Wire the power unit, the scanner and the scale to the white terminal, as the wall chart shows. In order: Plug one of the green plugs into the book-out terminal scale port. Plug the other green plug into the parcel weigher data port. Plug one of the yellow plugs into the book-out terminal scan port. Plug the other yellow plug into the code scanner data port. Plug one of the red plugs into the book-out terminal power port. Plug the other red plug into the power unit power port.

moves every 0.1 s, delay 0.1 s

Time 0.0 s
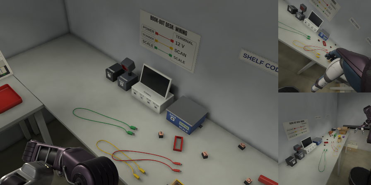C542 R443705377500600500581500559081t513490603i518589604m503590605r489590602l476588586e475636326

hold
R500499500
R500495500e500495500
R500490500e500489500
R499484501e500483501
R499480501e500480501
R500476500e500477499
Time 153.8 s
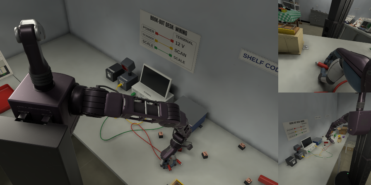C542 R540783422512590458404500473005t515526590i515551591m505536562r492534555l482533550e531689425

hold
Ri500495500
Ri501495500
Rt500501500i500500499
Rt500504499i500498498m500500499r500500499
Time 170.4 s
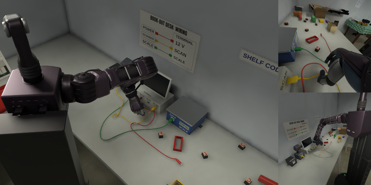C542 R510761496542589518513514402014t514521591i514558592m505536562r492534555l483532550e509670476

R501500490
R500499496
hold
hold
B499499500
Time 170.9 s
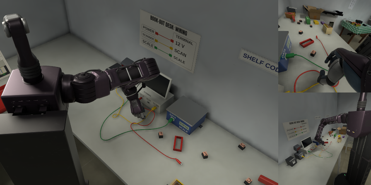C542 R511761491544589513507511401014t514521591i514558592m505536562r492534555l483532550e511670474

B493494500
R499500499 B483486501
B476480501
B478482501
B487489500
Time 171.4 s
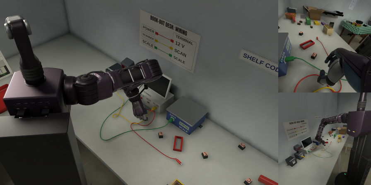C542 R516761486544589513508511401014t514521591i514558592m505536562r492534555l483532550e516670469

hold
hold
hold
hold
hold
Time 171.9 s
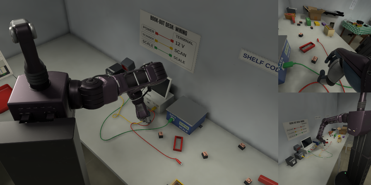C542 R518761483544589513508511401014t514521591i514558592m505536562r492534555l483532550e519670467

hold
hold
hold
hold
hold
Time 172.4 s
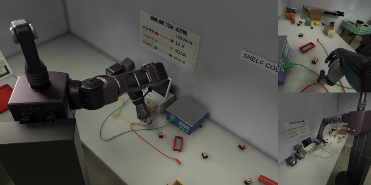C542 R519761483544589513508511401014t514521591i514558592m505536562r492534555l483532550e519670467

R504500491501504500500
R509499483502508500500
R515499474503513500500
R520499467503517500500
R523500460503523500500
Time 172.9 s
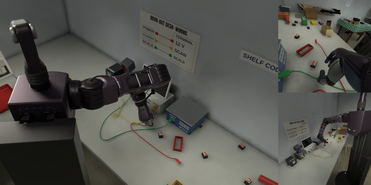C542 R522761477545589511498513401014t514521591i514558592m505536562r492534555l483532550e523669461

R526500457502527500500
R527500456499528500500
R527501456497529501500
R526504458495528503500
R526508460494526504500
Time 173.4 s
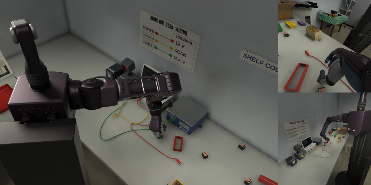C542 R536761455545589490454514412014t514521591i514558592m505536562r492534555l483532550e532666445

R522511467494521505500
R516512475495516504500
R510511483496511503500
R507509489497507502500
R503506494499504502500
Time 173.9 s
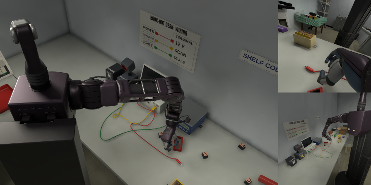C542 R546767438531590468426502433014t514521591i514558592m505536562r492534555l483532550e531671443

R501504496
hold
R500500499
hold
hold
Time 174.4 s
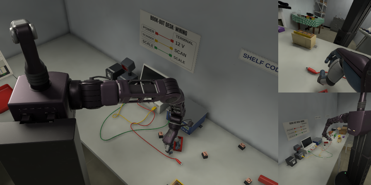C542 R547769436528590467424500436014t514521591i514558592m505536562r492534555l483532550e531673444

hold
R503504495499501500500
R507510490
R511518487500502500500
R513523486
R510523489500501499500
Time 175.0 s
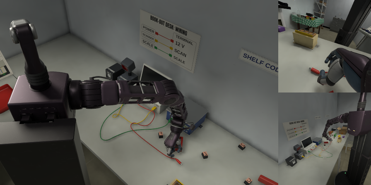C542 R550773433528590465422500437014t514521591i514558592m505536562r492534555l483532550e529678445

R504519494
R500514498
R499509499
R499505500
R499503500
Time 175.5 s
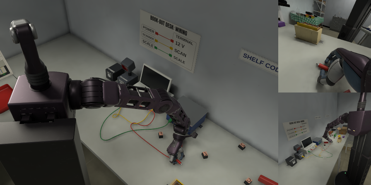C542 R553782430528589465422500438014t514521591i514558592m505536562r492534555l483532550e523690446

hold
hold
hold
hold
hold
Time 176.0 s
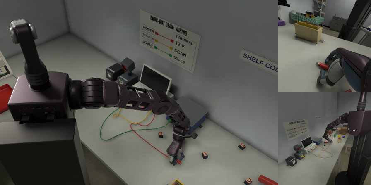C542 R553783430528589465422500438013t514521590i514558592m505536562r492534555l483532550e523692446

hold
Rt501505500i501495500
hold
hold
Ri500495500
Ri500495500
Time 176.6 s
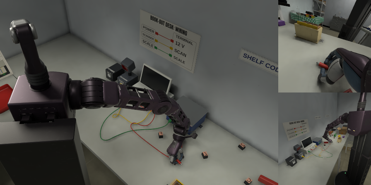C542 R553783430528589465422500438007t515525590i515553592m505536562r492534555l483532550e523692446

Rt499498500i500495500
Rt499496500i500495500
Ri501495500
Ri501495500
Ri501495499
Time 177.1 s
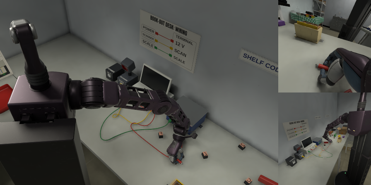C542 R553783430528589465422500438006t514522590i516545592m506536562r492534555l483532550e523692446

Rt500502500i500498499
Rt501506498i501496497m500500499r500500499l500501499
Rt501509497i501493495m500500497r500500497l500500498
Rt501510496i502491494
Rt500506498i501493496m500500497l501500498
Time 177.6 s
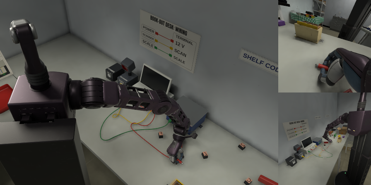C542 R553783430528589465422500438003t515525590i517544592m506536560r492534554l482533548e523692446

Rt500504499i501495498m500500497r500500498l501501498
Rr500500498
Rt500504498i499494497m500500497r500500498l500500498
Rr500500498l500500498
hold
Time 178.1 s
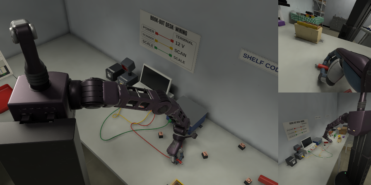C542 R553783430528589465422500438003t515526591i516545593m506536556r492534551l483533545e523692446

hold
Rt500505498i501493496m500501499r500501499l500501500
Rt500504498
Rl500501500
Rt500505498r499501499
R499498500t500507497i502492495m500500499l500501499
R499497500i502491495r500501499
R499494500m500500498r500501499
R498490500t500504498i500494497
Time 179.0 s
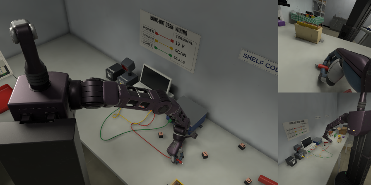C542 R553783430528589465422500438003t514526591i517545593m506537554r491535548l482535544e523691446

R498486500t501504498m500501500
R498484500m500500501
R499479499501501499500m500500502r500500501
R499473499503501497500
R498469499504500495500t500505498i501493496l500499501
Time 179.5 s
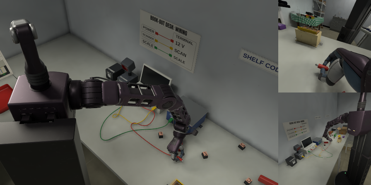C542 R553776430528589466422501438003t515526591i516545593m506537554r491536548l482535543e528682444

R498469499504500494500t500504498
R498473499503500496500t500505498
R498479500502500498500t500504498
R498487500
R499494501
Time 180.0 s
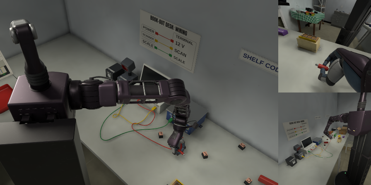C542 R553762430535589471422511438003t515526591i515545593m506537555r492536549l482534544e535665433

hold
hold
hold
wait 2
B503502502
B511507506
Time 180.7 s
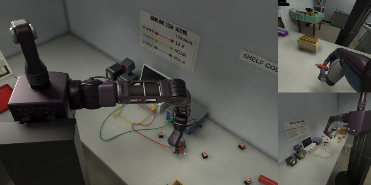C542 R553761430535589471422511438003t515526591i515545593m506537555r492536549l482534544e535664432

B521514511
B530520517
B539526522
B546531526
B553535529
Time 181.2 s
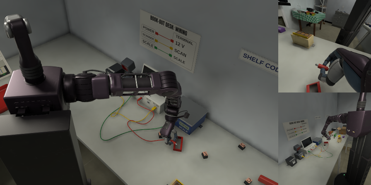C542 R542761446536589473425511435003t515526591i515545593m506537555r492536549l482534544e525664448

B556537531
B558539533
B558539533
B556538532
B552535529
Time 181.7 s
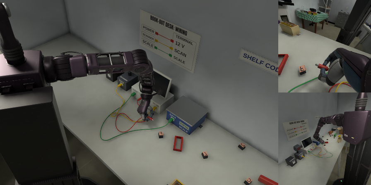C542 R514761486539589477433511427003t515526591i515545593m506537555r492536549l482534544e496664485

B546531526
B540527523
B532521518
R500499498 B522514512
B512508507
